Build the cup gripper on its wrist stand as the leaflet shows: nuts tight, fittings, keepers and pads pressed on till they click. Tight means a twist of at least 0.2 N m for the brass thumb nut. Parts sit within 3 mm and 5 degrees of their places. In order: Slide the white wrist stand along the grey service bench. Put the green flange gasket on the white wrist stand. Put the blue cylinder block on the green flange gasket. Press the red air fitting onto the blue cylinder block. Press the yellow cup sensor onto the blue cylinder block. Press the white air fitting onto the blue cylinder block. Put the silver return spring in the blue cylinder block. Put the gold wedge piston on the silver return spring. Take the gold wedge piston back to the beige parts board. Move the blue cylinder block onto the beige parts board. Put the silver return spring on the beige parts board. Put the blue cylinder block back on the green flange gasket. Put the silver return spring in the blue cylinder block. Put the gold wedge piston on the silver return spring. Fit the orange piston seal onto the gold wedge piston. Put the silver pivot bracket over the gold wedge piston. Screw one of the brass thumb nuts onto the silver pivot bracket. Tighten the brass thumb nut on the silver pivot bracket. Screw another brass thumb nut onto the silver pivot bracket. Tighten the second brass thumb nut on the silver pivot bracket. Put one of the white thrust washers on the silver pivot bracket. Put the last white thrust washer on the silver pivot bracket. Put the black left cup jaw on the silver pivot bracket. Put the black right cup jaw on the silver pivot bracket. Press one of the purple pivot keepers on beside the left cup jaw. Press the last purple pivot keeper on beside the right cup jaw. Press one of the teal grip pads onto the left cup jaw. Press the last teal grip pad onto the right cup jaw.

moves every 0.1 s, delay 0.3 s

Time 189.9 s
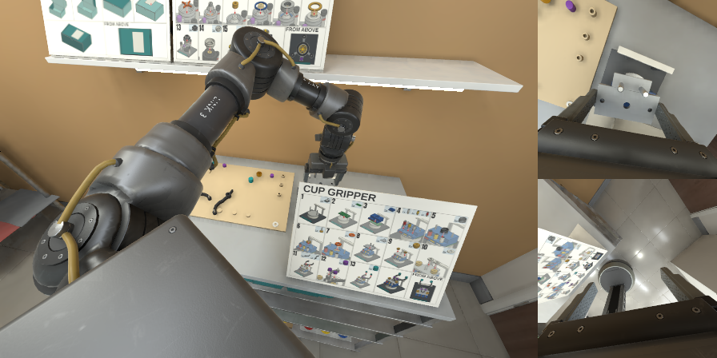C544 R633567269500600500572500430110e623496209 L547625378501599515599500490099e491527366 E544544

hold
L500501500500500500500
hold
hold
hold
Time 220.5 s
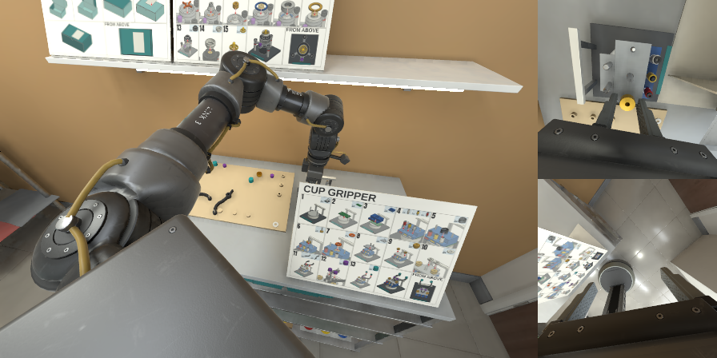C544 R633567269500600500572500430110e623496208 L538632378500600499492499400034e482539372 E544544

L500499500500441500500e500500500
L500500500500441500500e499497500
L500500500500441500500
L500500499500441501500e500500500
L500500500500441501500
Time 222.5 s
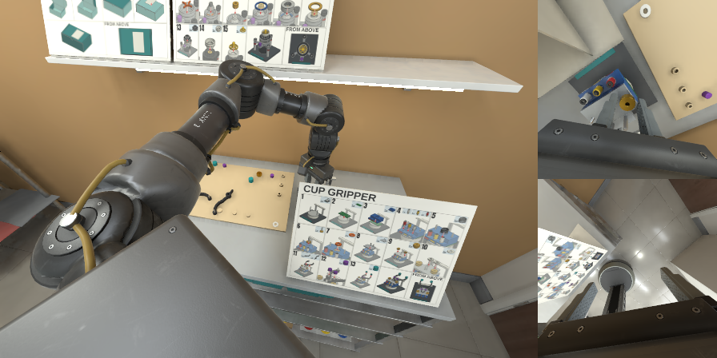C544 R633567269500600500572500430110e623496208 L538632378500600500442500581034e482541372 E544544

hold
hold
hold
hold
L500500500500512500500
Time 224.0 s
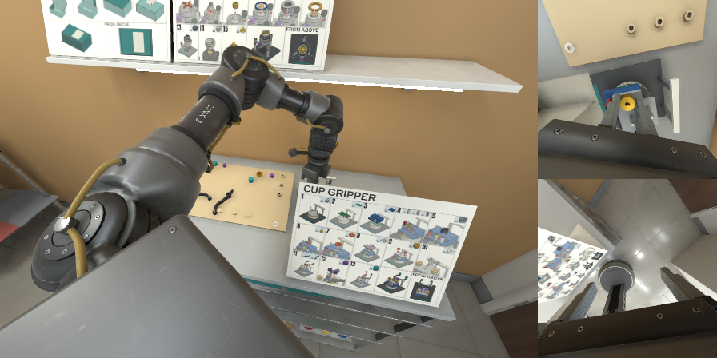C544 R633567269500600500572500430110e623496209 L538632378500600500574501568025e484534371 E544544

L500500500499559500500e498502501
L500500500499559500500
L500500500500558500500e498502501
L500500500500558499500
L500500500500559499500e498502501
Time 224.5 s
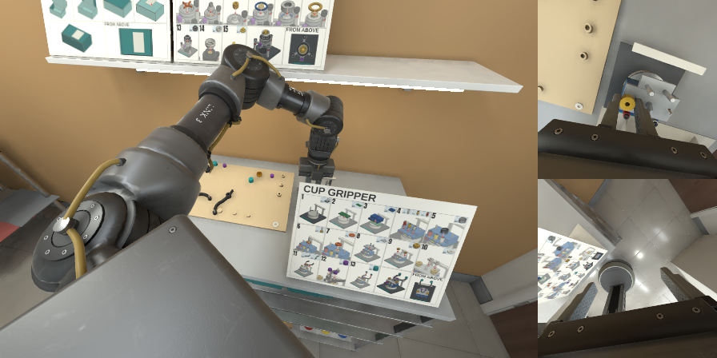C544 R633567269500600500572500430110e623496209 L538632378499600499596500471025e484534371 E544544

L500500500499559500500
L500500500499558500500e501502500
L501500500499550499500
L501500500500536499500
L500500500500525499500
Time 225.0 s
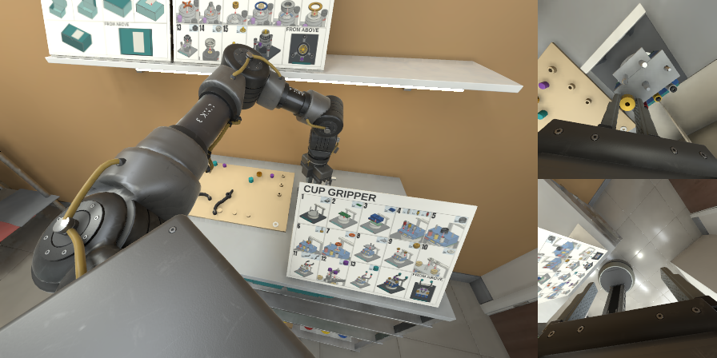C544 R633567269500600500572500430110e623496209 L538632378499600500534500406025e484534371 E544544

L500500500500521500500
L500500500500519500500e501501500
L500500500500519500500e497505502
L500500500500528500500
L500500500499542500500e500501500
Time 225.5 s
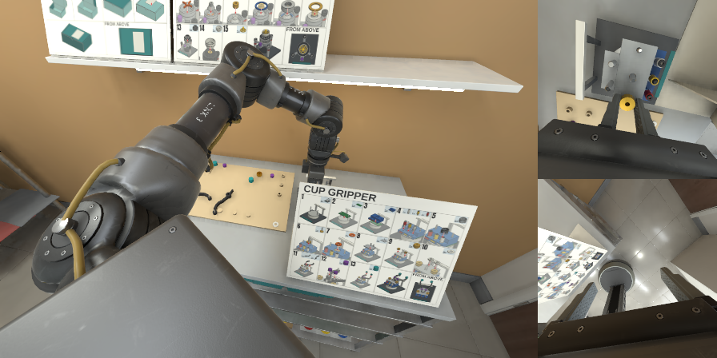C544 R633567269500600500572500430110e623496209 L538632378499600500475500403025e485533370 E544544

L500500500499541500500e499503501
L500500500500523500500
L500500500500507500500
hold
hold
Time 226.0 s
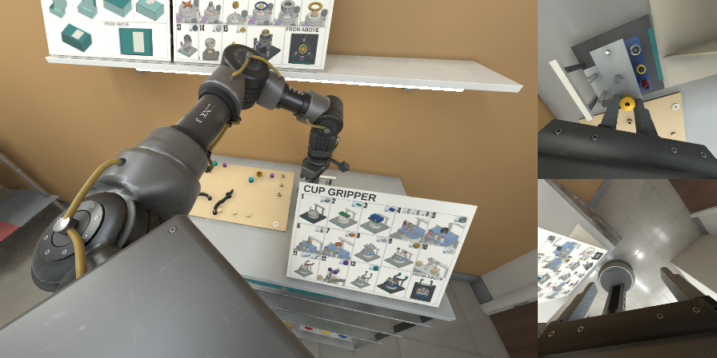C544 R633567269500600500572500430110e623496209 L538632378499600500430500429025e484535371 E544544

L500500500500500500514
L500500500500500500509
hold
hold
L500500500500496500500
L500500499500477500500
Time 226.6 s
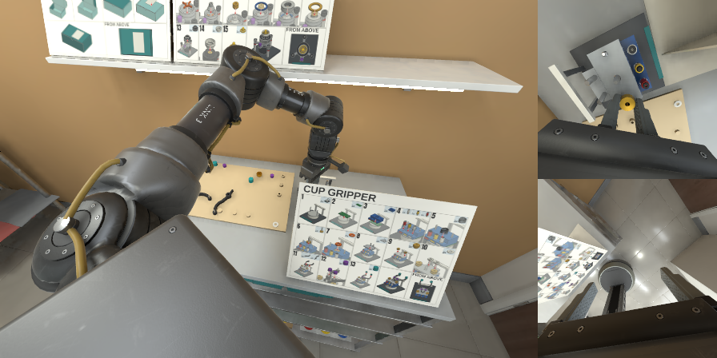C544 R633567269500600500572500430110e623496209 L538633378500600500428500431034e484535371 E544544

L500500499500456500500
L500500500500444500500
L500500500500441500500
L500500500500442500500
L500500500500442500500e498504501
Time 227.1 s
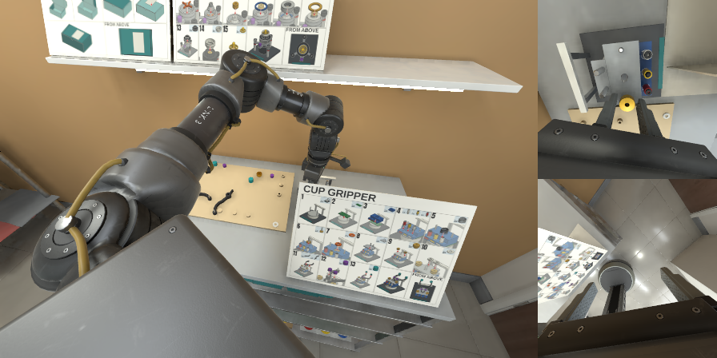C544 R633567269500600500572500430110e623496209 L538633378500600500471499404034e483538372 E544544

L500500500500441500500e500500500
L500500500500441501500
L500500500500441501500e500499500
L499500500501441501500
L500499500501441500500e502498499
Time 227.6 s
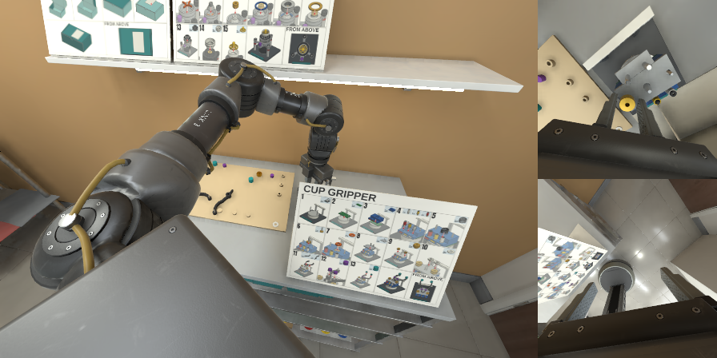C544 R633567269500600500572500430110e623496208 L538633378500600499560499420034e482541372 E544544

L500500499500442500500
L500500500500442500500e499498500
L499500500500442500500e500499500
L500499500500441500500e500500500
L500500500500440501500e500500500
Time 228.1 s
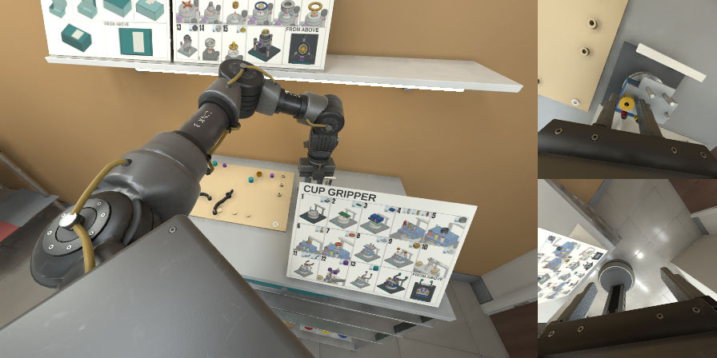C544 R633567269500600500572500430110e623496209 L538632378500600499598500521034e482541373 E544544

L500500500500441501500e502498499
L500500500500442500500e502497499
L500500499500442500500
L500499499500441500500e500499500
L499500500500441501500
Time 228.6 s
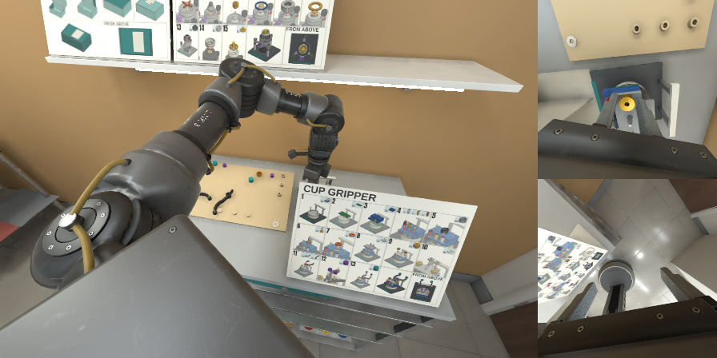C544 R633567269500600500572500430110e623496208 L538632378500600500541501591034e482541372 E544544

L500500500500445501500e500500500
L500500500500464500500
L500499500500485500500
L499500500500497500500
L500500500500500500466
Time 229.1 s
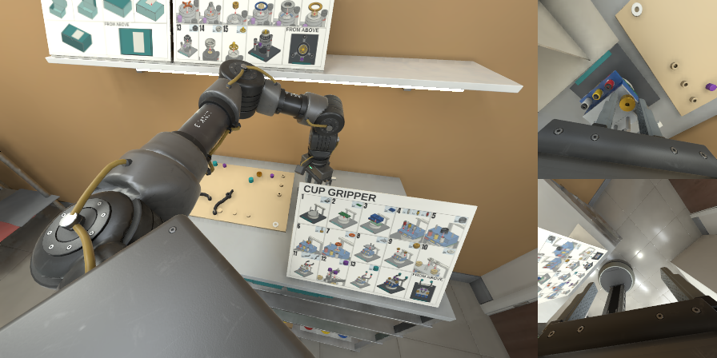C544 R633567269500600500572500430110e623496208 L538633378499600499447500585034e482541372 E544544

hold
hold
hold
L500500500500504500500
L500500500500523500500
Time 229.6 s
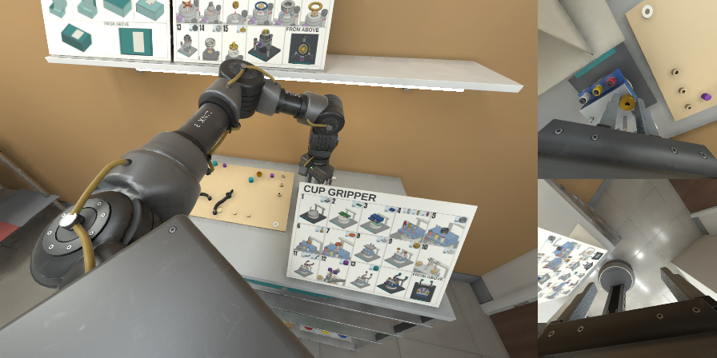C544 R633567269500600500572500430110e623496209 L538632378500600499442500581024e482541372 E544544

L500500500500544500500e502490498
L500500500500556499500
L500500500500559499500
L500500500500559500500e504489497
L500500500500558500500
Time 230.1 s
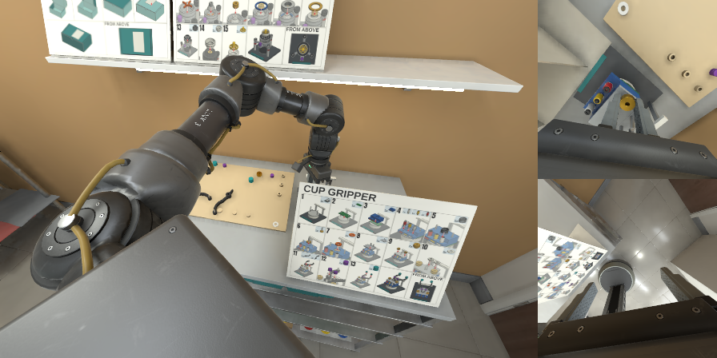C544 R633567269500600500572500430110e623496209 L538632378500600500489500599024e483538372 E544544

L500500500500559500500
L500500500500559500500e501496499
L500500500500559500500e498502501
L500500500499559500500
L500500500499559500500e500501500
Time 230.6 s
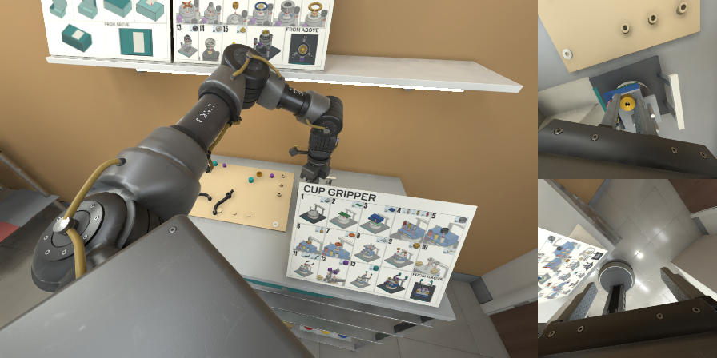C544 R633567269500600500572500430110e623496209 L538633378500600500574500568024e484534371 E544544

L500500500500559500500
L500500500500558500500e498502501
L500500500500559499500
L500500500499559499500e499502501
L500500500499559500500
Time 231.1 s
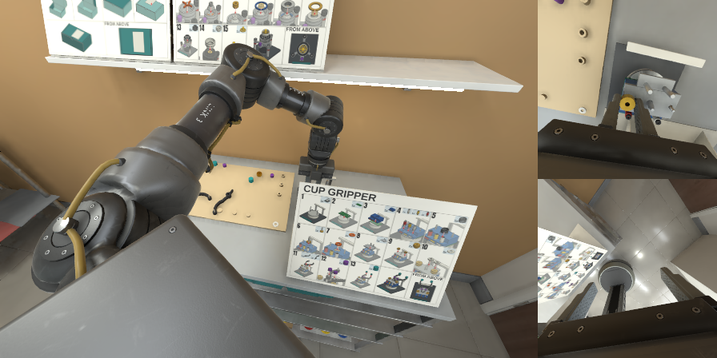C544 R633567269500600500572500430110e623496209 L538632378499600500596501471024e484534371 E544544

L501500500499559500500e498503501
L501500500500558499500
L501500500499559499500e498502501
L501500500499559499500
L500500500499559500500e498502501
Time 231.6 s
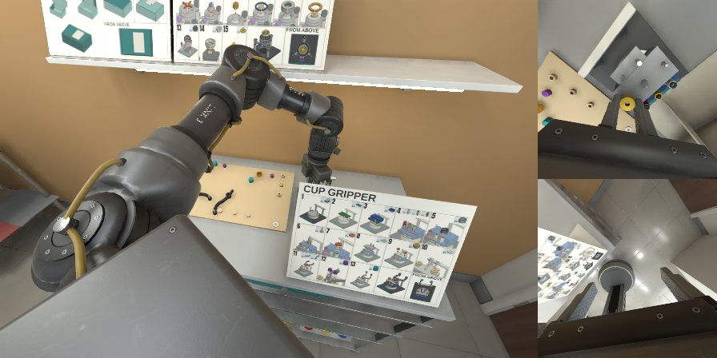C544 R633567269500600500572500430110e623496209 L538633378499600500524500403024e485535371 E544544

L500500500500555500500
L500500500500536500500
L500500500499515500500
hold
hold
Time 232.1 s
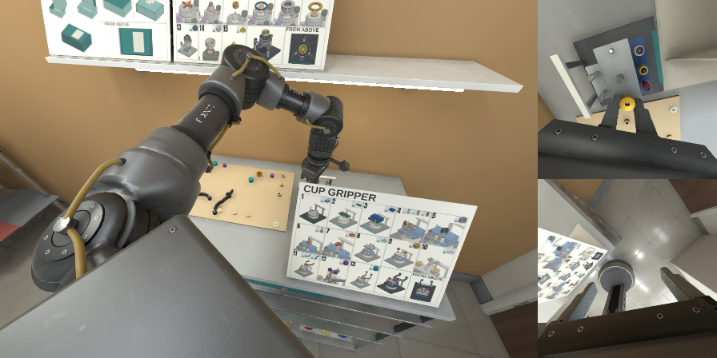C544 R633567269500600500572500430110e623496208 L538633378500600500432500426024e484535371 E544544

L500500500500500500514
L500500500500500500510
hold
L500500499
L500500499500496500500
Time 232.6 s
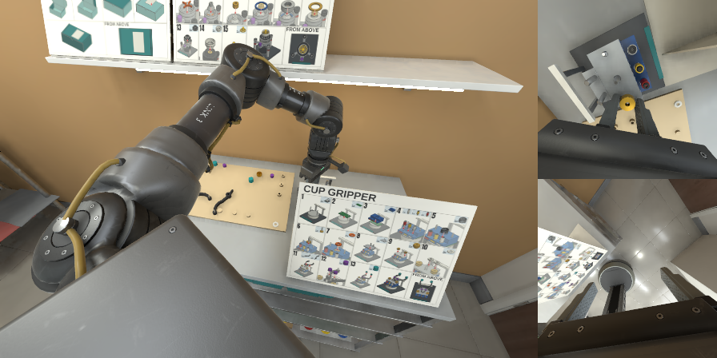C544 R633567269500600500572500430110e623496209 L538633378500600500428500431035e484534371 E544544

L500500500500477500500
L500500500500456500500
L500500500500444500500
L500500500500441500500
L499500500500441500500
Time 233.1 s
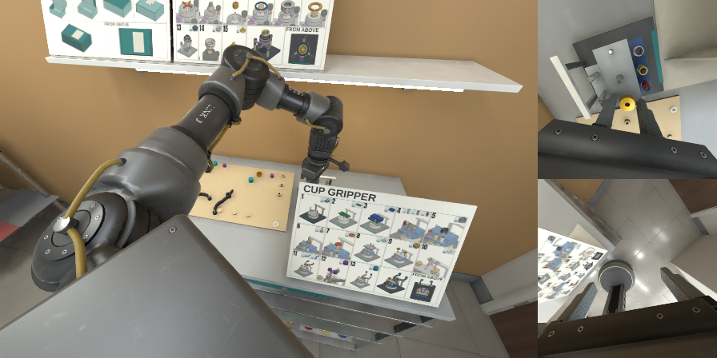C544 R633567269500600500572500430110e623496209 L538633378500600500444499417034e484535371 E544544

L500500500500442501500
L500500500500442501500e501503500
L500500500501441501500e500499500
L500500499501441500500e500500500
L500500499500441500500e500499500
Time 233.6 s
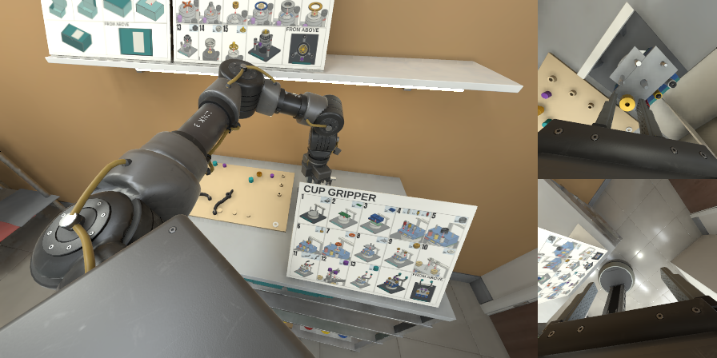C544 R633567269500600500572500430110e623496208 L538633378500600499542499409034e482541372 E544544

L500500500500441500500
L500500501500442500500e500500500
L499500500500441501500
L500499500500442501500e501495499
L500500500500441500500
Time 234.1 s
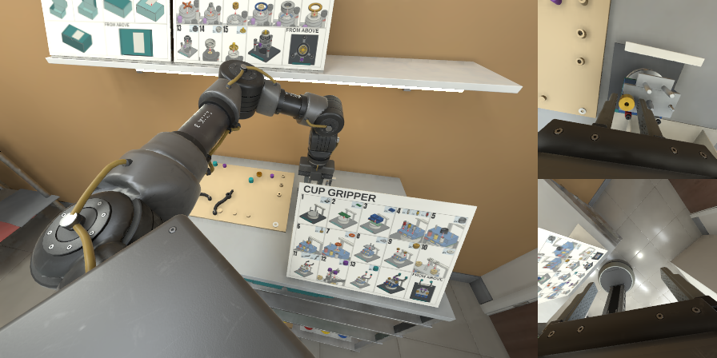C544 R633567269500600500572500430110e623496208 L538633378500600499600500501034e482542373 E544544

L500500500501441500500e499498500
L499500500500441501500e500499500
L500499500500441501500e500499500
L500500500500441500500e500499500
L500500499500441500500
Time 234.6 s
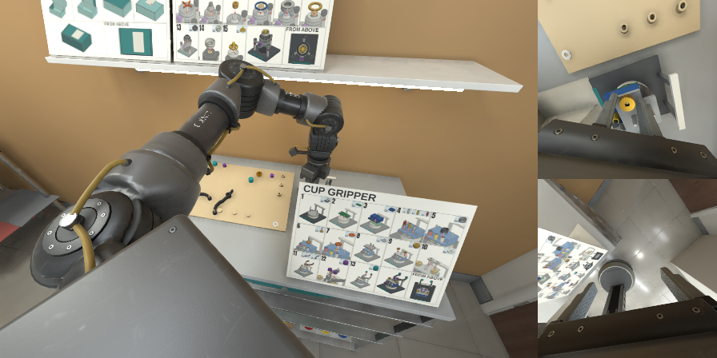C544 R633567269500600500572500430110e623496209 L538633378500600500551500586034e482541372 E544544

L500500499500441500500e499498500
L499500500500445501500
L500499500500465500500
L500500500500486500500
hold
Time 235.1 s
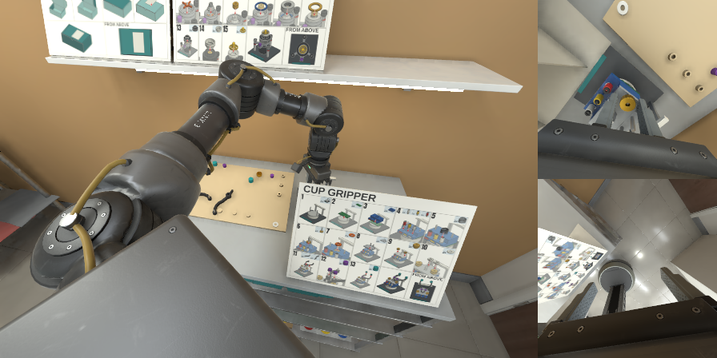C544 R633567269500600500572500430110e623496208 L538633378500600500461500592034e482541373 E544544

L500500500500500500466
hold
hold
hold
L500500500500504500500
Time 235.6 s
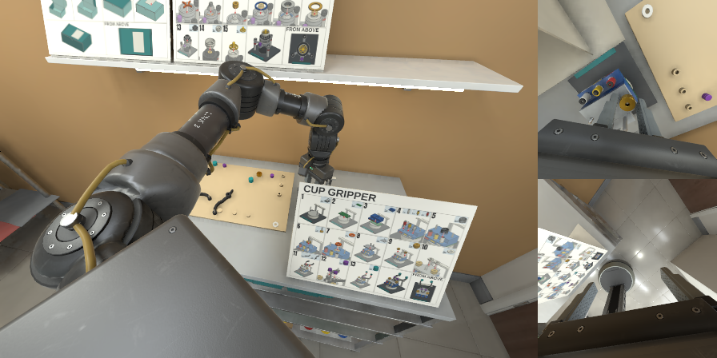C544 R633567269500600500572500430110e623496208 L538633378500600499442500581025e482542373 E544544

L500500500500523500500
L500500500500544500500e503491498
L500500500500556500500
L500500500500559500500e504487497
L500500500500559500500
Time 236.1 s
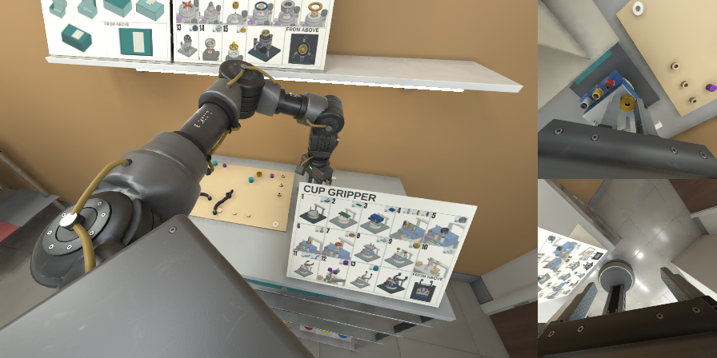C544 R633567269500600500572500430110e623496209 L538633378500600500469500595025e483540372 E544544

L500500500500559500500
L500500500499559500500
L500500500499559500500
L500500500500559500500e499499500
L500500500500559500500
